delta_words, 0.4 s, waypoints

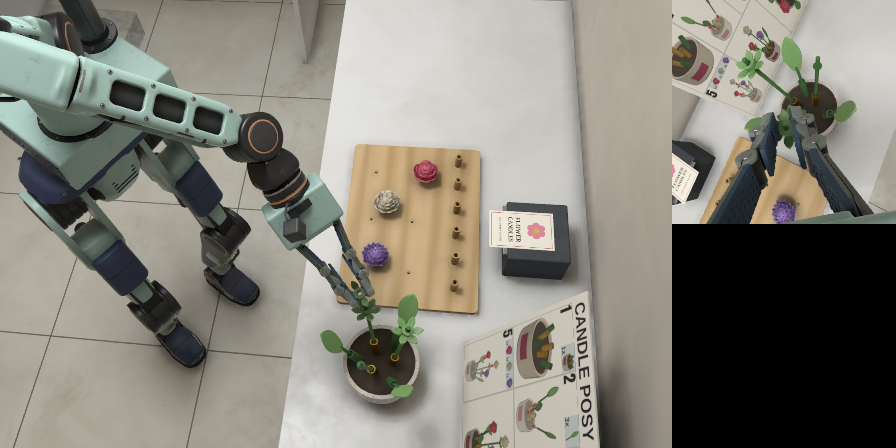R -37 932 406, 46 76 -47, -84 20 -50, 17. Camera 1162, -6 87 48, 100 7 0

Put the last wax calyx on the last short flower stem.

R left 28 up 1 near 58 tipaway 3 cw 8 tipright 1 close 4
